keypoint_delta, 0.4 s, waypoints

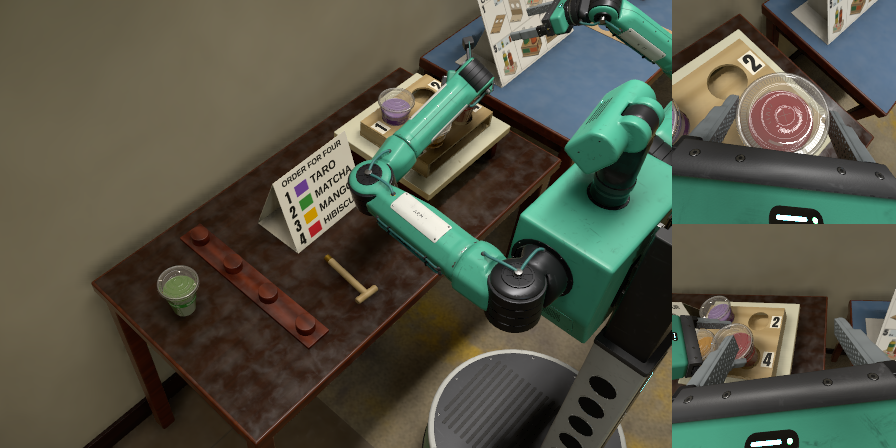R 478 1110 1592, -74 53 41, 48 0 88, 110. L 340 1251 1517, 8 71 70, 99 1 -12, 98. Base. Camera 1526, 0 77 64, 100 0 0

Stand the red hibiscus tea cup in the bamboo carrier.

R500500500 L499539500494499501507500499
